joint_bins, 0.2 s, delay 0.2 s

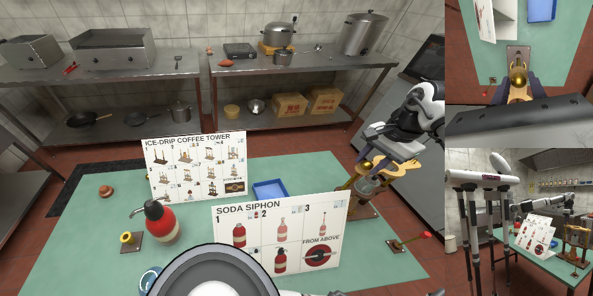R joints 104 99 -79 86 -82 101 -121, 514 -486 1074, 1 0 -100, 97 25 0, 38. Torso joints 682. Base. Head -7 46. Camera 250 -10 1475, 69 -8 -72, -12 -99 0

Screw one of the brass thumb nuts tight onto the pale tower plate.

128 127 129 128 127 129 86 89 128 128 128 128 128 128
